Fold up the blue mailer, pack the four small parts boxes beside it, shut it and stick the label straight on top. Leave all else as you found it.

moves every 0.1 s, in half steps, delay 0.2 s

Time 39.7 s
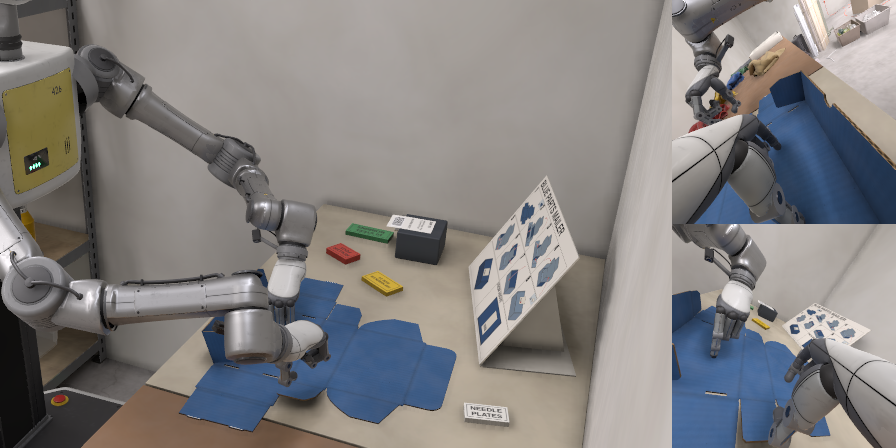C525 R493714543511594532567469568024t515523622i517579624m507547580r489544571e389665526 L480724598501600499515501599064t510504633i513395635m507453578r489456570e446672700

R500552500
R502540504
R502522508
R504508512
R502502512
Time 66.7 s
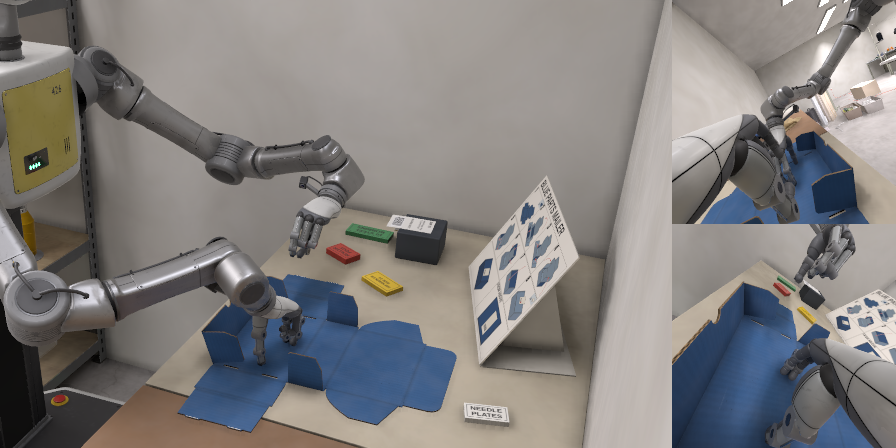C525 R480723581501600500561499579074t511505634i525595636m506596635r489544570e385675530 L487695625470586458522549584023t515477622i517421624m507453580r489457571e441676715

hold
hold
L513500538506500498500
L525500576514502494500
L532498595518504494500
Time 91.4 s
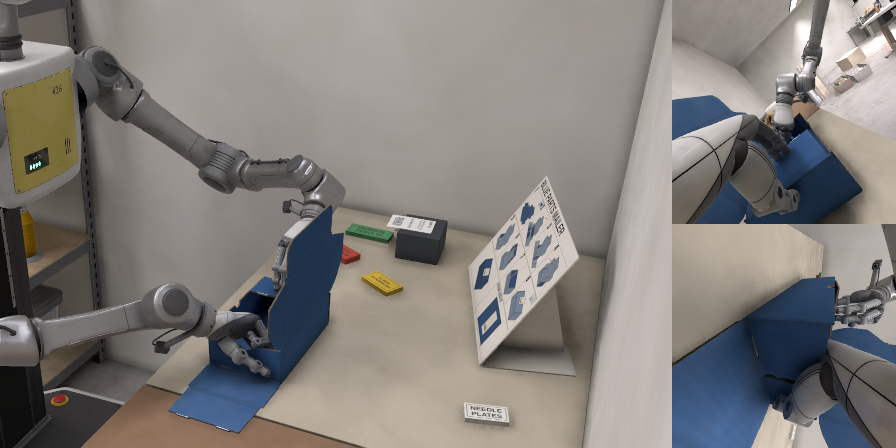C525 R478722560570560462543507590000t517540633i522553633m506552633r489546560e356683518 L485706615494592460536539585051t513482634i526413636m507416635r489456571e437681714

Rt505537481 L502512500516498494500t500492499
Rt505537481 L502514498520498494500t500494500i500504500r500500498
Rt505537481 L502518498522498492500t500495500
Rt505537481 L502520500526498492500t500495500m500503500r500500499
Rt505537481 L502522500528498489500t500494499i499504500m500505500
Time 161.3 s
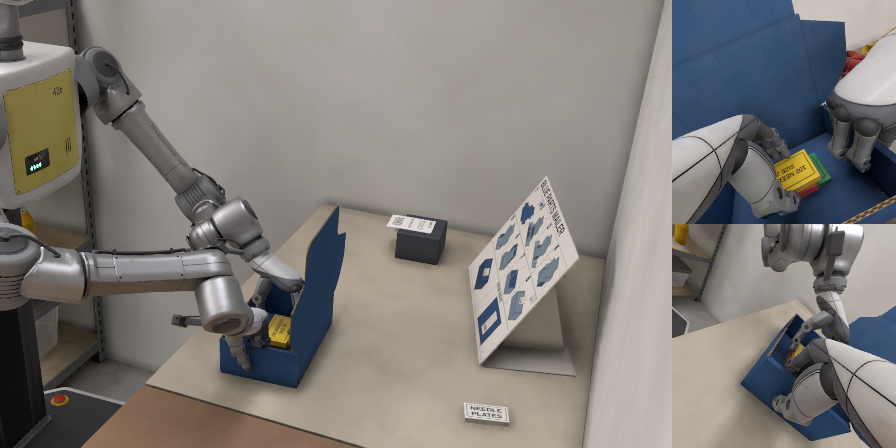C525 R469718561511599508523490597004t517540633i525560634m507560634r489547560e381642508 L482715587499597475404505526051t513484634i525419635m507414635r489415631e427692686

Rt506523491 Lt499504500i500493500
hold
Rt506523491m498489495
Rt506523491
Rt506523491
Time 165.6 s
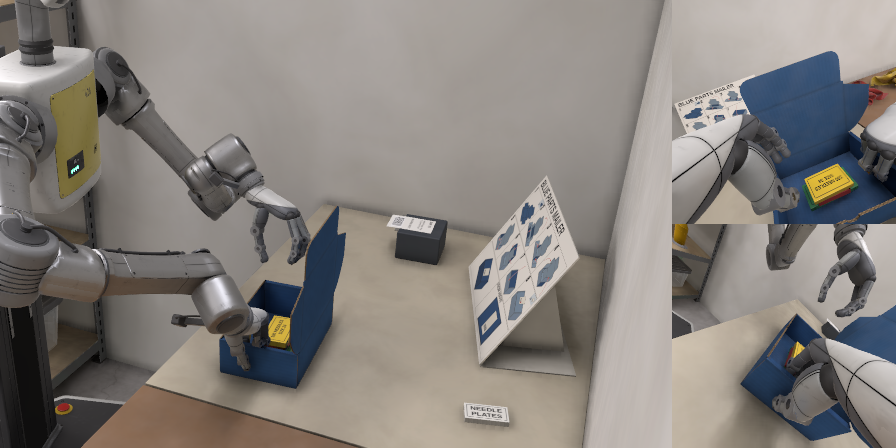C525 R468718561511599508523490597004t517540634i524560634m506560634r489547560e395629490 L479686607506594467404514523044t514479634i525419635m506419635r489418632e433693699

R438502467500510502500 L457498465500510502500e502498482 B515497525
R442502469501510502500 L461500467500510502500e499500479 B515498525
R442502470501510502500 L460500466500510500500 B515498524
R444502471500510500500 L460498467500510500500 B514498523
R446502473500510500500 L463498470500510500500 B513497522
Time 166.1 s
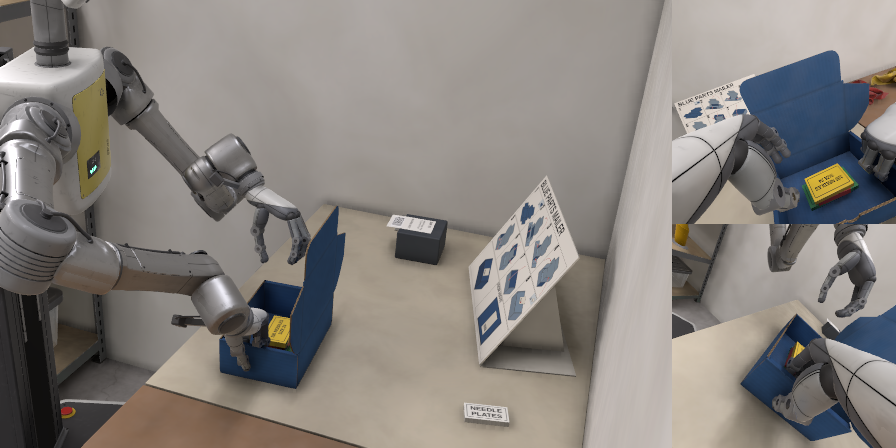C525 R469718561511599508523489597004t517540634i524560634m506560634r489547560e403621488 L479686607505594467404514523044t514479634i525419635m506419635r489418632e435694700

R447502474501508503500 L463498471500508500500 B513497522
R450502474501508503500 L466498471500508500500 B512498521
R455502477499508502500 L469498474500508500500 B511498519
R459502480499508502500 L471498476498508499500 B510498517
R460502482502506501500 L472498478498506499500 B510498516
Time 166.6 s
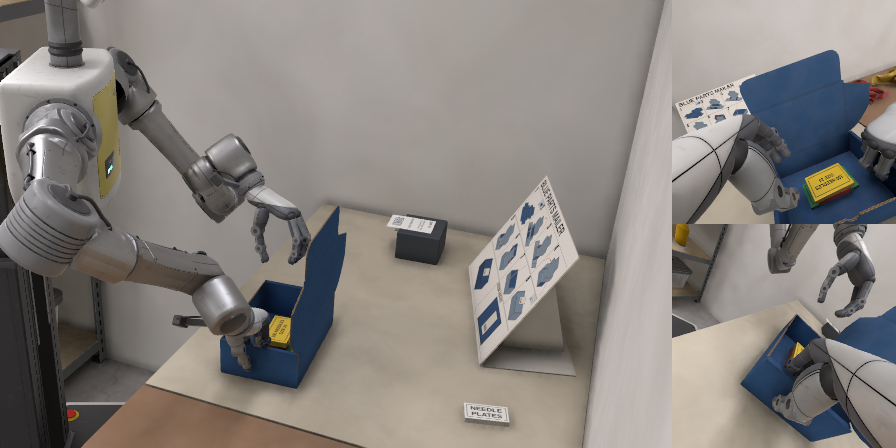C525 R469718561511599508523489597004t517540634i524560634m506560634r489547560e410613488 L480686607506594467404514523044t514479634i525419635m506419635r489418632e436695699

R464502483502506501500 L476498479500506500500 B509498514
R469502487499506502500 L478498484 B508498512
R473502488499506502500 L480498485499504502500 B506499511
R475502491 L483498488499504502500 B505499509
R480502495 L486500492500504500500e505496498 B504499507
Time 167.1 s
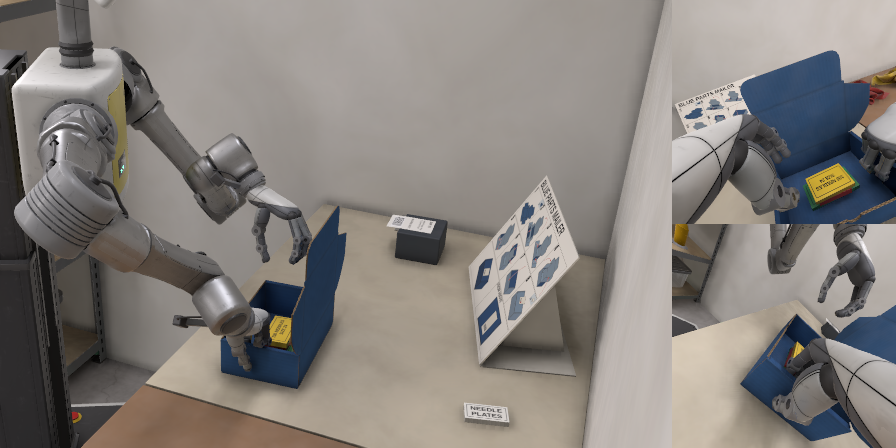C525 R469718561511599508523490597004t517540634i524560634m506560634r489547560e416608489 L480686607506594467404514522044t514479634i525419635m506419635r489418632e437695699

R484502497502502501500 L490500493 B503499505
R489502499 L493498497 B502500504
hold
R496502505 L497498501
hold
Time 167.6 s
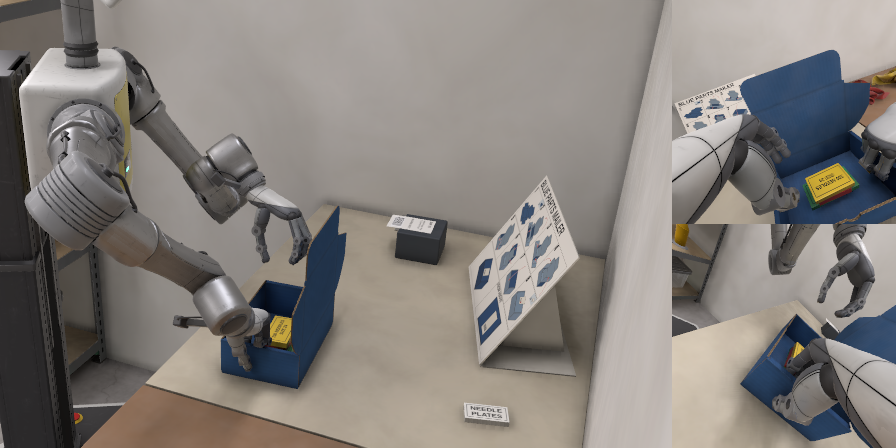C525 R469718561511599508522489597004t517540634i524560634m506560634r489547560e418606490 L480686607506594467403514522044t514479634i525419635m506419635r489418632e437695699

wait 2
R498498504500500500500
Re493512497
Re487518494
Re484518492
Re484520492
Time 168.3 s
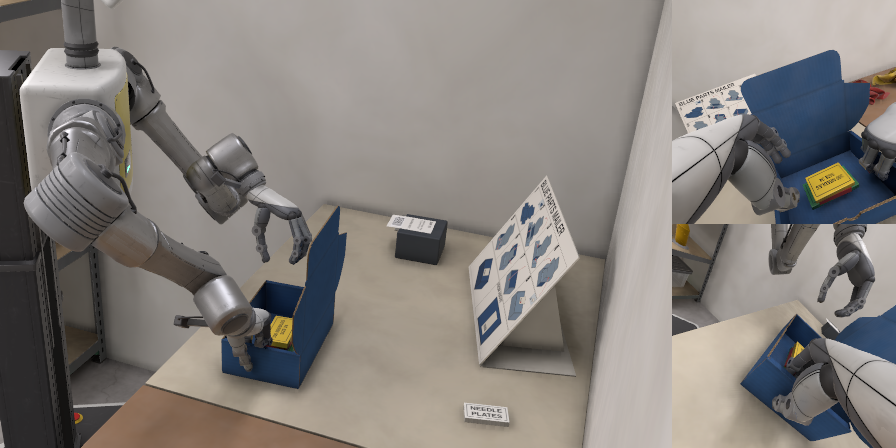C525 R469718561511599508522490597004t517540634i524560634m506560634r489547560e417607490 L480686607505594467403513522044t514479634i525419635m506419635r489418632e437695699

Re485526495
Re481526493
Re476528491
Re475536492
Re470542492
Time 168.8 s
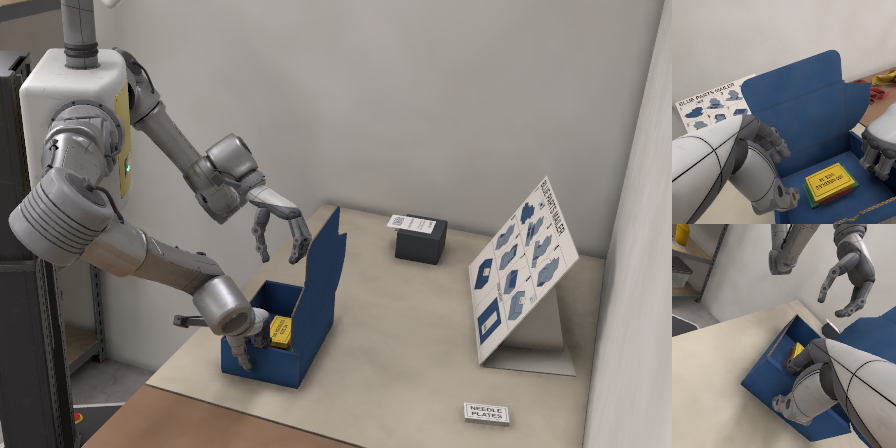C525 R469718561511599508522489597004t517540634i524561634m506560634r489547560e412613488 L480686607506594467403514522044t514479634i525419635m506419635r489418632e437695699

Re466546492 Le501500498
Re460558492
Re454568494
Re448580497
Re445588503
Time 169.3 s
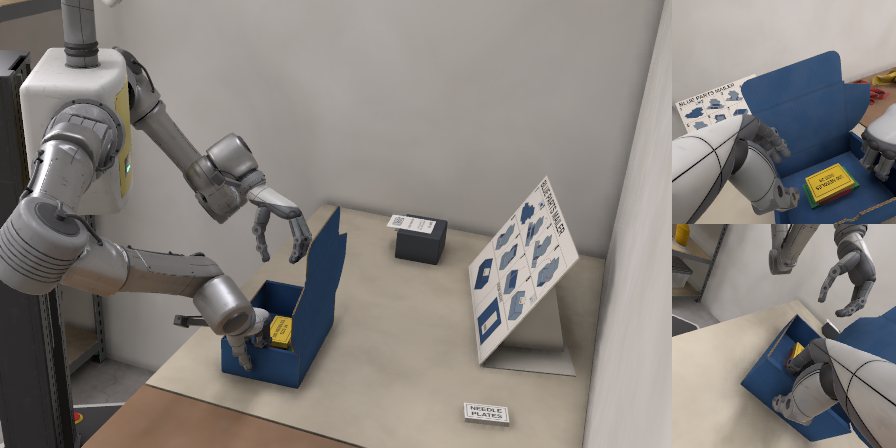C525 R469718561511599508522489597004t517540634i524560634m506560634r489547560e402625486 L480686607506594467403514522044t514479634i525419635m506419635r489418632e437695699

Re444600511
Rt503523490e456582512
Rt503523490
Rt503523490
Rt503523490
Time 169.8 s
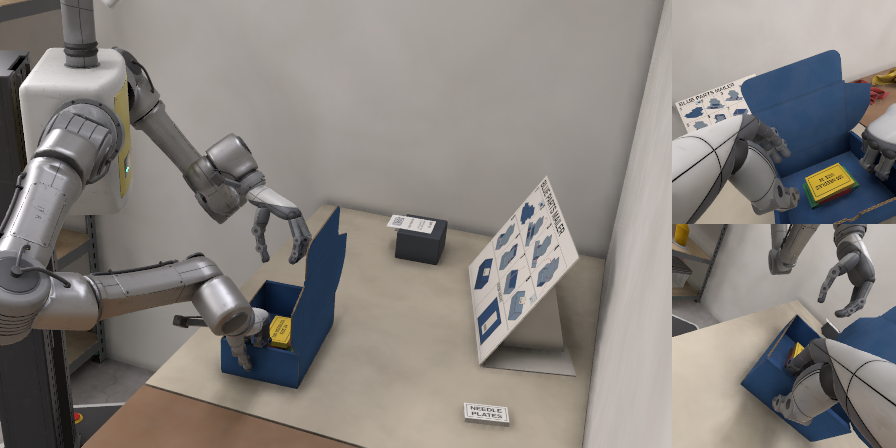C525 R469718561511599508523489597004t517540634i524560634m506560634r489547560e390644487 L480686607506594467403514522044t514479634i525419635m506419635r489418632e437695699

Rt503523490
Rt503523490
R505498507t503523490 L508496524497498501500e515486529
R515496516500498500500t503523491 L523492553496498503500e530468572
R529494527500496500500t503523491 L537490575496496505500e533458598
R541494535500494500500t503523491 L539488581496496505500e517466588
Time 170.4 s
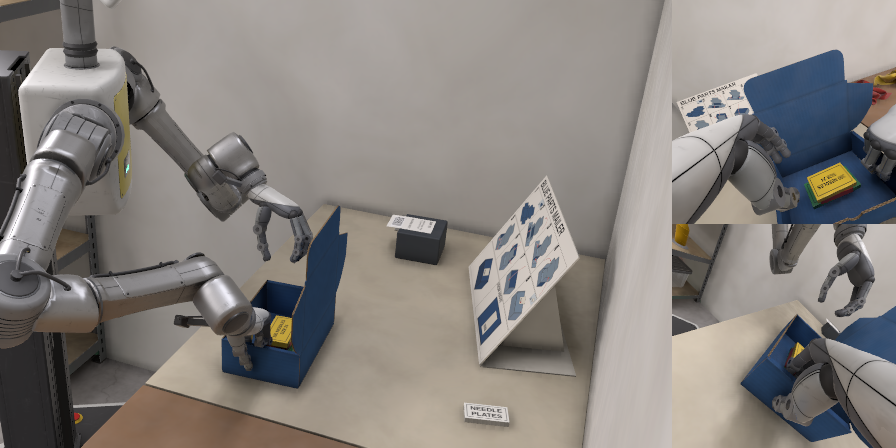C525 R471718563511599508522489597004t517540633i524560634m506560634r489547560e392645488 L483685614505594466403513521044t514479634i525419635m506419635r489418632e440692706

R548496539500494500500t503523490 L536488577494496504500e500482573
R549496541500494500500t503522491 L535488575494496504500
R549496541500494500500t503521492i498488495 L535488575496496505500
R550496544501494498500t503523490i498487494m500490494 L536488577496496505500
R550498544501494498500t503523490 L536490577494496504500
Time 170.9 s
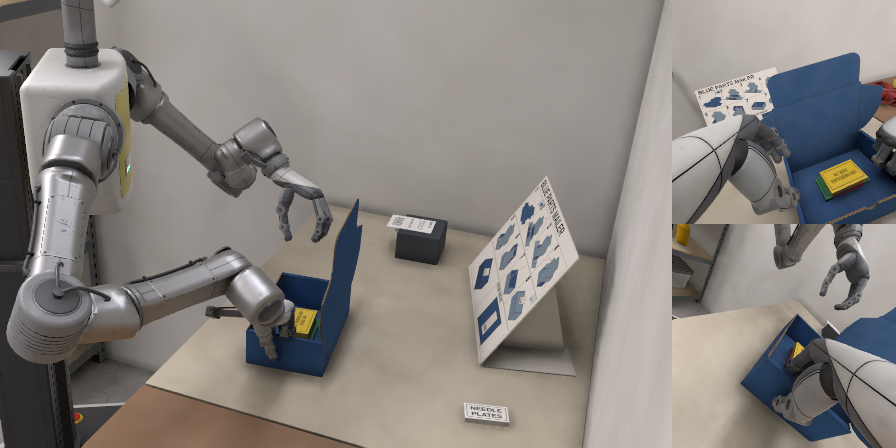C525 R483718572510599508517490598004t517540634i524560634m506560634r489547560e407655492 L492682632502592462402510517044t514479634i525419635m506419635r489418632e441687726

R549496541500494500500t503523491 L536490577494496504500
R549496541500494500500t503523491m500490495 L536490577496496505500
R551496542502494501500t503523491 L537488575496496505500
R551496542501494498500t503523491 L537488575496496505500
R551496542501494498500t503524491 L536490577494496504500
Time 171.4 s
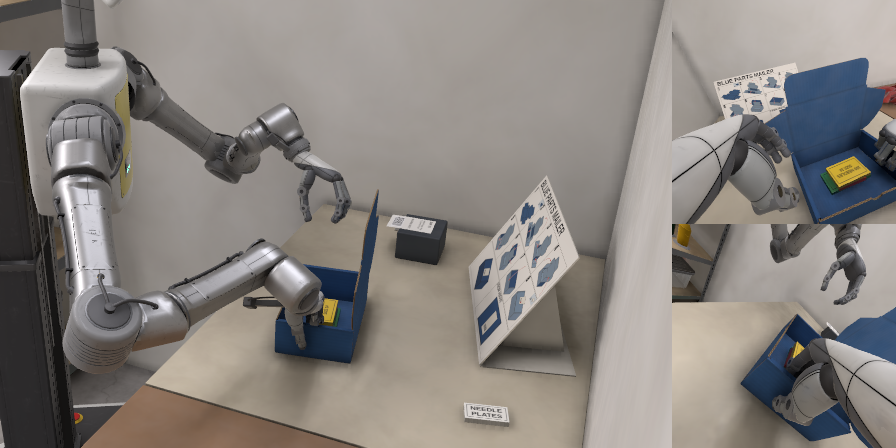C525 R498718584510599509510490599004t517540634i524560634m506560634r489547560e423664500 L503680653499590457401506513044t514479634i525419635m506419635r489418632e436683741

R549498541501494498500t503523491 L536490577494494504500
R549496541500494500500t503524491 L534488576496494505500
R549496541500494500500t503524490 L536488577496496505500
R547496540500494500500t503524490 L537488575495496502500
R541496535501494498500t503523490 L536490577495496502500
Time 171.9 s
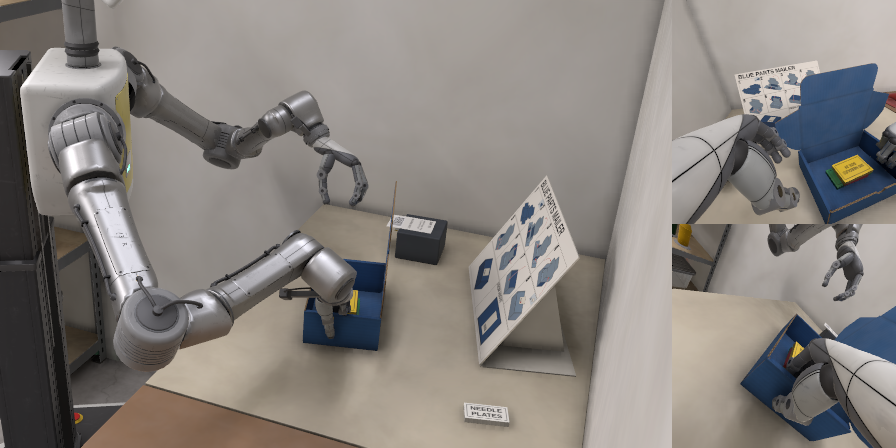C525 R510718593509599510505490599004t517540634i524560634m506560634r489547560e438669511 L512678671497588453400502510044t514479634i525419635m506419635r489418632e433678752

R529496527t503523491 L534490576496496505500
R515496514t503523491 L523490553496496503500
R505498504t503523491 L508494524
Rt503523490
R497496501t503523490
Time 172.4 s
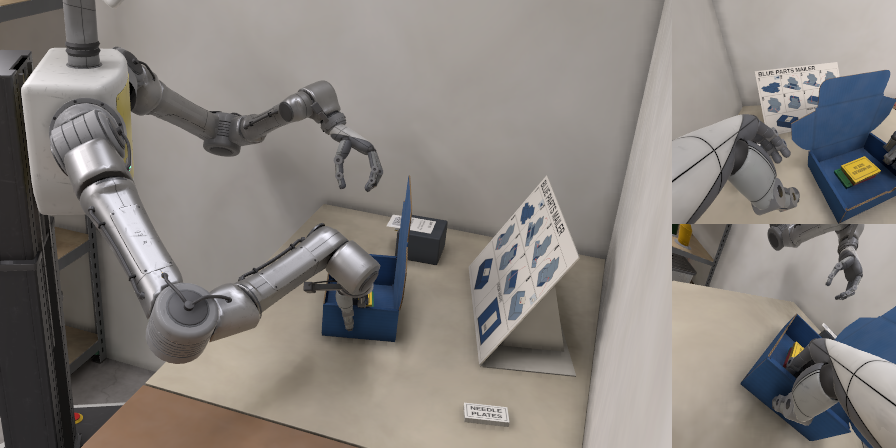C525 R518718599509599510502490599004t517540634i524560634m506560634r489547560e445670517 L520676686497586450400500507044t514479634i525419635m506419635r489418632e431674758

Rt503523490
Rt503523491
Rt503523491
Rt503523491
R498496499t503523491
Rt503523491
Rt503523491
Rt503523491
Rt502516495i499492497m500493497
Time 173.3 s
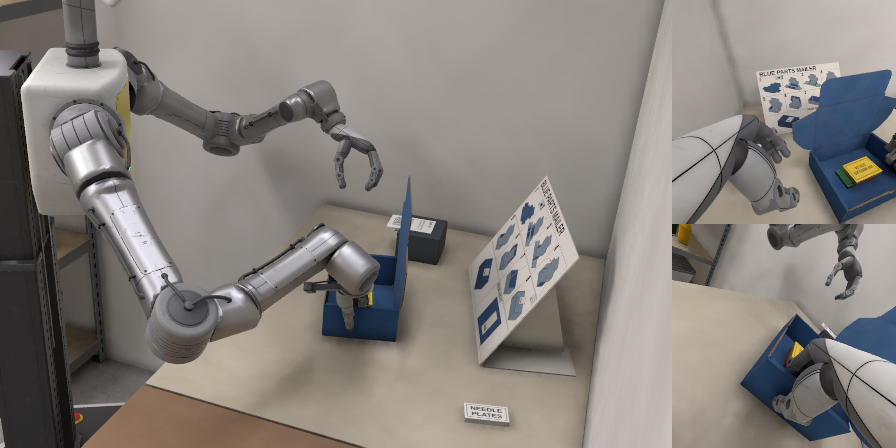C525 R518717599509599510502490599004t517540634i524560634m506560634r489547560e445670517 L520676686497587450400500506044t514479634i525419635m506419635r489418632e431674758

Rt500504499i500498499m500498499
Rt500499500i500501500m500501500
hold
Rt500499500i500501500m500501500
hold
Rt500497500i500504500m500504500
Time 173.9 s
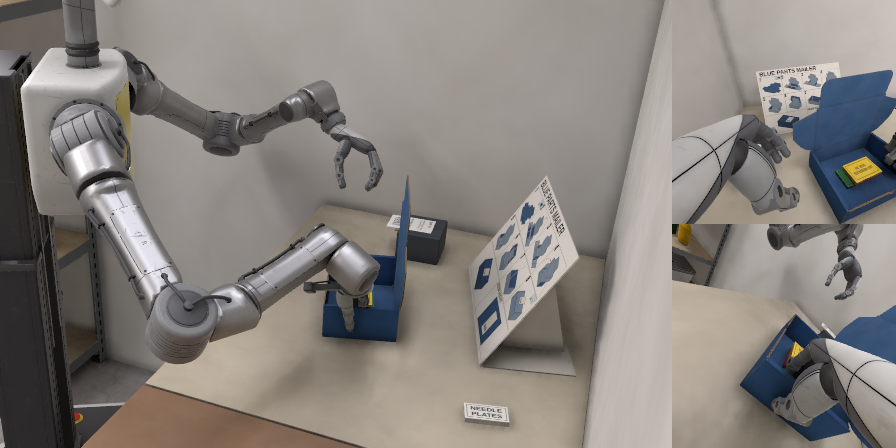C525 R518717599509599510502489599008t516538634i525562634m506562635r489547560e445670517 L520676686497587450400500506044t514479634i525419635m506419635r489418632e431674758

Rt499492499i500508500m500508500r500498504
Rt498489500i500512501m500511501r500497507
R497498501t498488500i501513501m500512501r500497507
Rm500509500r500499506
Rr500499503
